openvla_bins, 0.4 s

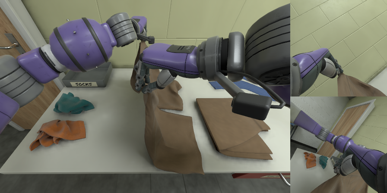R -6 -25 273, -41 46 79, -76 -65 -2, 0, tips 15 37 125, 22 52 126, 4 52 125, -13 47 122. L -6 -266 513, 14 10 99, -16 98 -8, 0, tips 12 -47 122, 21 -44 123, 2 -51 127, -13 -47 122. Base. Head 0 45. Camera 1272, 0 -71 -71

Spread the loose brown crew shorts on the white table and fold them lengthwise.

136 128 127 128 128 128 0 128 128 128 128 128 128 128 128 128 128 128 128 136 129 128 128 128 128 0 128 128 128 128 128 128 128 128 128 128 128 128 130 137 128 128 128
